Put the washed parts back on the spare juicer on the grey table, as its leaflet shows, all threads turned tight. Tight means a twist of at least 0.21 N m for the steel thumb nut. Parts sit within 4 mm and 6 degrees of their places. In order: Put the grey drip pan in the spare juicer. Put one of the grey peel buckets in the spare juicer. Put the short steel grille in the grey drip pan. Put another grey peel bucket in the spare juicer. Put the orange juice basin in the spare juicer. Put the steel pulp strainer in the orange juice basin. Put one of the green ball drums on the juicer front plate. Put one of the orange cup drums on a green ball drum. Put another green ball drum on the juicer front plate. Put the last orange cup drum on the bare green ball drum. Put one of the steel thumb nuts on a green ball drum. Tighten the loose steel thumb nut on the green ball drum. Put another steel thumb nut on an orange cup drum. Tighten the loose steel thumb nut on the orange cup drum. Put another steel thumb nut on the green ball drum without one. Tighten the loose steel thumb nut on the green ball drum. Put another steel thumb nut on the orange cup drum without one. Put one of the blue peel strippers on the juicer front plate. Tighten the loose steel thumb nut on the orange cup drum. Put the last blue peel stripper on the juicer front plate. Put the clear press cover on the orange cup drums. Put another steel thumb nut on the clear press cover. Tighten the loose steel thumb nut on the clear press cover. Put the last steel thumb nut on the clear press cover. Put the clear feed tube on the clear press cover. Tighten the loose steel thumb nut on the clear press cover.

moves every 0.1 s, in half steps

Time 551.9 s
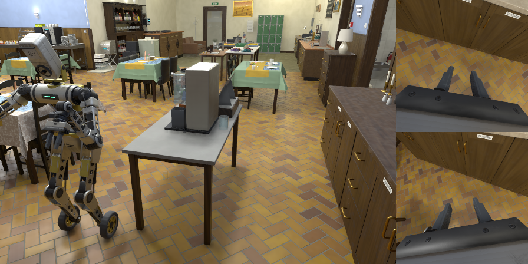C522 R199628583523577440407500464050e168643656 L321640553485577438403500523040e347661620

R503498501 B506500492
L503500501 B503500499
B504500504
B508500508
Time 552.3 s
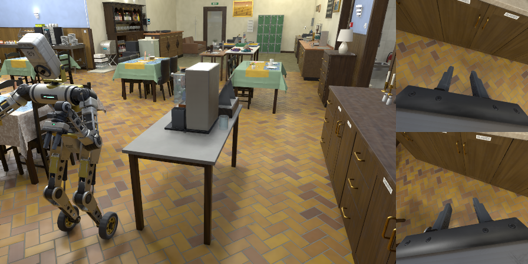C522 R199628581523577440407500464050e167643654 L321640552485577438403500523040e346661617

B513500512
B517500517
B521501521
B525501524
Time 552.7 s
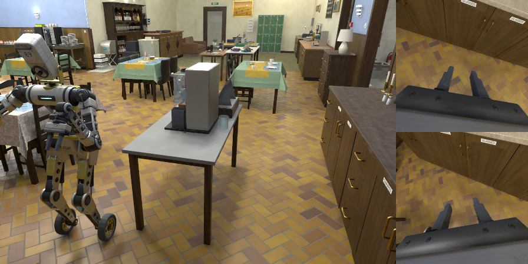C522 R204628569526577441409500459050e167643642 L327640547488577437402500518040e348661614

B530501528
L500500500 B533501532
L502500499500498500500 B536501536
R502500499 B540501539
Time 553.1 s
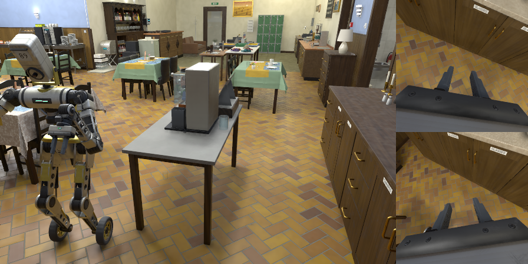C522 R214628547532577444414500450050e170643617 L338640538495577436400500507040e352661607

R502500499 B544501542
B547502545
L500502500 B550502549
B553503552
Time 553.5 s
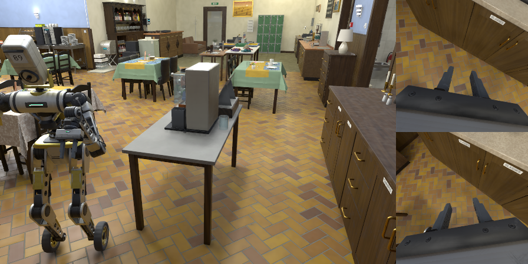C522 R231628518540577450422500438050e177642582 L356640527505577436400500493040e359661597

B556503555
B558503557
L503500501 B561503560
B563504562
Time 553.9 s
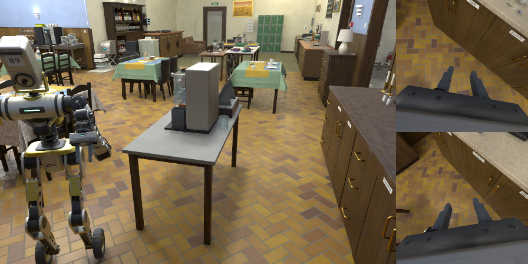C522 R259628486548577458434500425050e193642541 L379640517516577438403500475040e370661587

B565504564
R503500501 B567504566
B569504568
B571505569
